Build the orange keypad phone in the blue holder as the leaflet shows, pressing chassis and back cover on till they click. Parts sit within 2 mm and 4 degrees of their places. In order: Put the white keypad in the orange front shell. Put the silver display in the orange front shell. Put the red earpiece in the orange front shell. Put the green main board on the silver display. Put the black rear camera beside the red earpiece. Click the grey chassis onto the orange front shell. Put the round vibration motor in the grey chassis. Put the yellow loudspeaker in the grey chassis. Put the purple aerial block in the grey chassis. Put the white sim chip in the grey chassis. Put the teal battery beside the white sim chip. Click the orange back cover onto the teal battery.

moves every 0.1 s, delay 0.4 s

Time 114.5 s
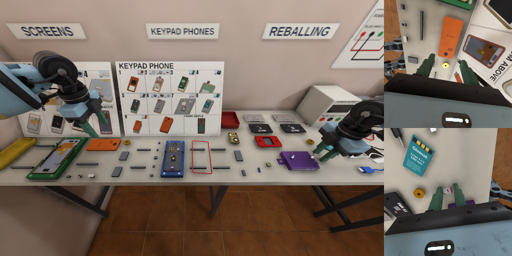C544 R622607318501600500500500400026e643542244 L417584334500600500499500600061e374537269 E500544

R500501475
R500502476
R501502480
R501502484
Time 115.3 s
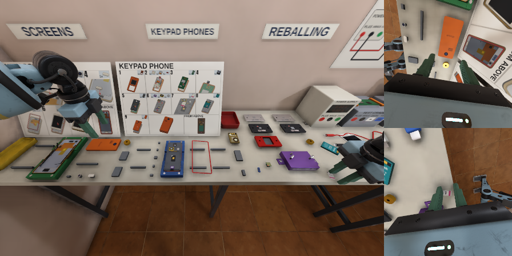C544 R623607298501600501501501400026e647545225 L417584334500600500499500600061e374537270 E500544

R500499501
R500496501500499500494
R500495501500496500500
R500495500500492500500
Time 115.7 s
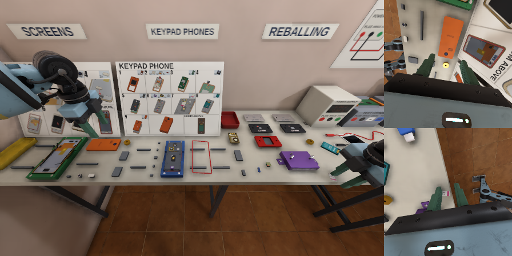C544 R623607297500600500500500400030e647545224 L417584334500600500499500600061e374537270 E500544

R500497499500486500500
R500499498500479500500
R500500498500471500500
R500500498500466499500
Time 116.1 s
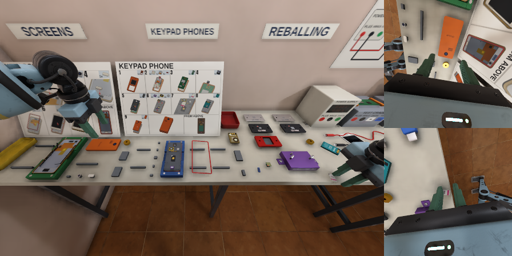C544 R623605297500600500507500400024e647544224 L417584334500600500499500600061e374537269 E500544

R500500497500465499500
R500500497499465500500
R500500497499465500500
R500500497500465500500
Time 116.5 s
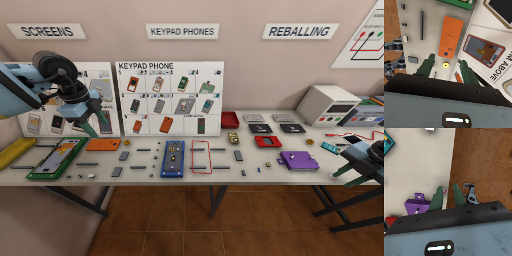C544 R622605296501600500546500411024e647544223 L417584334500600500499500600061e374537269 E500544

R500500497500464500500
R500500497500465500500
R500500497500469499500
R500500498500475499500
